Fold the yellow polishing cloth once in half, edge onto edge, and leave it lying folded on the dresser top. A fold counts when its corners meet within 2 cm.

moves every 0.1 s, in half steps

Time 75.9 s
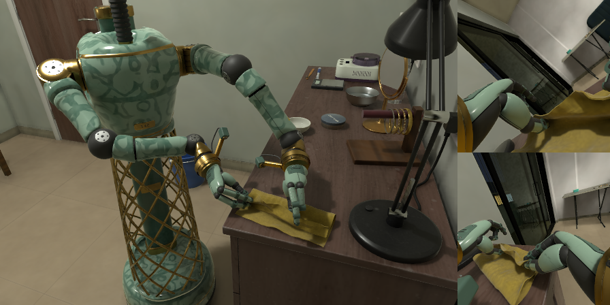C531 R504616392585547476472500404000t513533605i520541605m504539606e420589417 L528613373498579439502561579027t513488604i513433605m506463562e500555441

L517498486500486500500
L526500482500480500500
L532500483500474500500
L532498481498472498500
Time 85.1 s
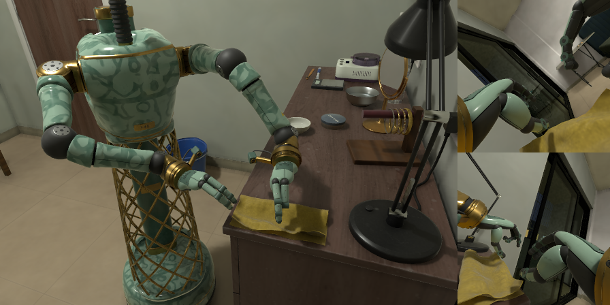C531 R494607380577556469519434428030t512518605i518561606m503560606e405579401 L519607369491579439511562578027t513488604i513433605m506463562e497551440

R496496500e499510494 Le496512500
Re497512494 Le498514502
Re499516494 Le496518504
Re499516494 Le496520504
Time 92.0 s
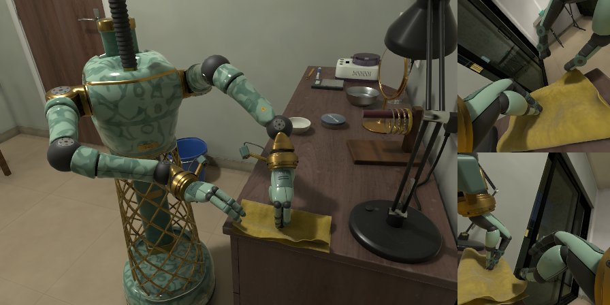C531 R498609373577556469519434428030t512518605i518561606m503560606e407585399 L520618375500600490497510599000t508461604i515461604m505462559e488554440

L488498483
L489498489m500500497
L492498495
hold
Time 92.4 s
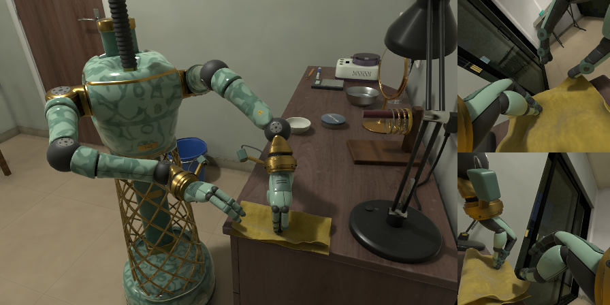C531 R498609373577556469519433428030t512518605i518561606m503560606e407585399 L519618372500600490497510599000t507461604i515462604m505461556e487557439

Lm500500497
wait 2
Lm500500498
L497500506
hold
L498500504
hold
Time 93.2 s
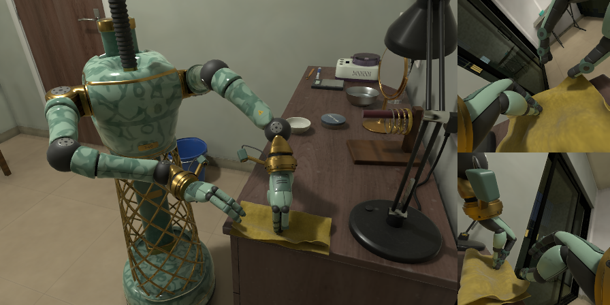C531 R498609373577556469519433428030t512518605i518561606m503560606e407585399 L519618372500600490497510599000t507461604i515462604m505461555e487557439

hold
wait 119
R500502498 L496498502
R503504492 L494498499
R501508488 L494500497
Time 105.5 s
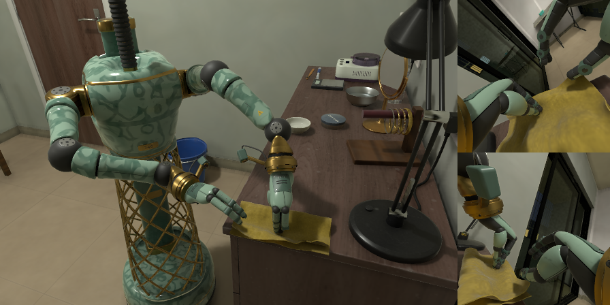C531 R499609372577556469519434428030t512518605i518561606m503560606e407586400 L519618372500600490497510599000t507461604i515462604m505461555e487557439

R495512488 L494500497
R493514485e498522504
R491516485e496524504
R491520489e502516504
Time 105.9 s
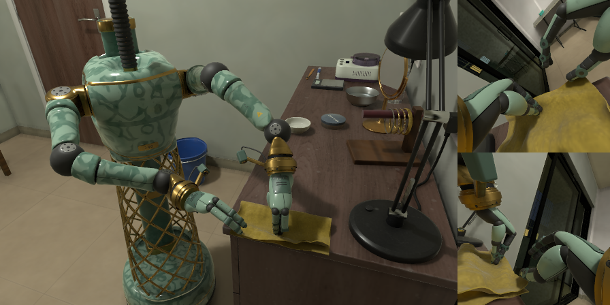C531 R498613368577556469519434428030t512518605i518561606m503560606e407589400 L519618371500600490497510599000t507461604i515462604m505461555e487558438

R493522493
R496520498
R498516504
R497510506
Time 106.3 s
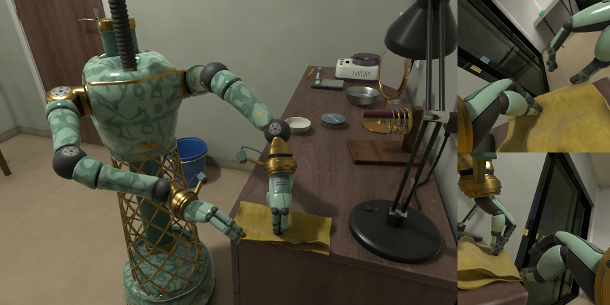C531 R498617367577556469519433428030t512518605i518561606m503560606e407592401 L519618371500600490497510599000t507461604i515462604m505461555e487558438

R498506504
R496500498
R493496491
R489490485
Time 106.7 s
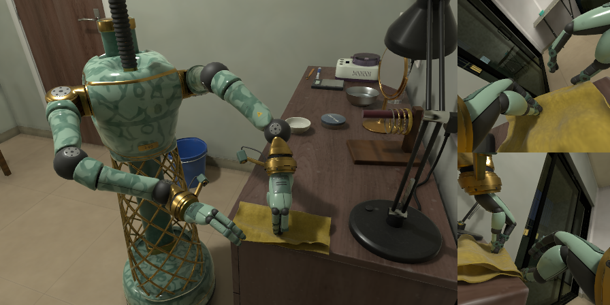C531 R498618367577556469519433428030t512518605i518561606m503560606e407592401 L519618371500600490497510599000t507461604i515462604m505461555e487558438

R486482481
R483468486
R482460498
R479458514
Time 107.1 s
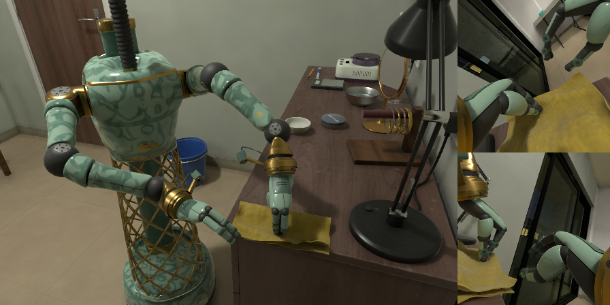C531 R495612364577556469519434428030t512518605i518561606m503560606e404587399 L519618371500600490497510599000t507461604i515462604m505461555e487558438

R478464522
R486480517
hold
R498498502
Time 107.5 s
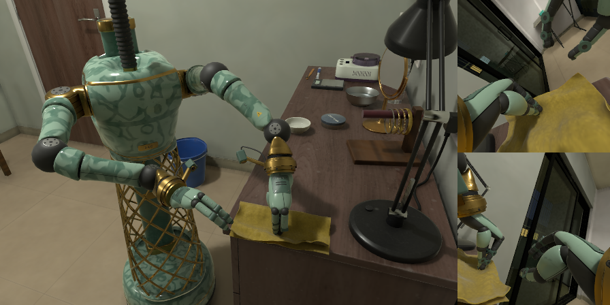C531 R492607366577556469519433428030t512518605i518561606m503560606e401584397 L519618371500600490497510599000t507461604i515462604m505461555e487558438

hold
hold
L497492506498498500500
L498482504496496500500
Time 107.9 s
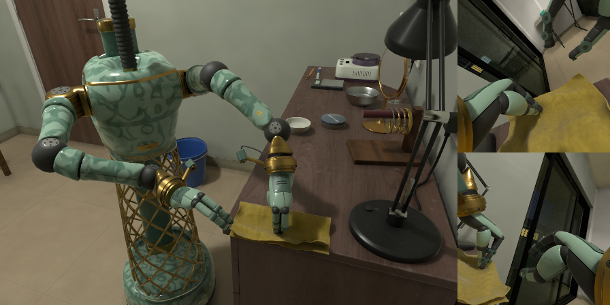C531 R492607366577556469519433428030t512518605i518561606m503560606e400584397 L519617371500599489496511599000t507461604i515462604m505461555e487558439

L502476500490494497500t506491497i500506497m500501500
L508472499484490497500t506505500i499493501m500501502
L517472493478484494500t506515500i498482502m500503505
L525474490472482493500t506515500i498484501m500501504
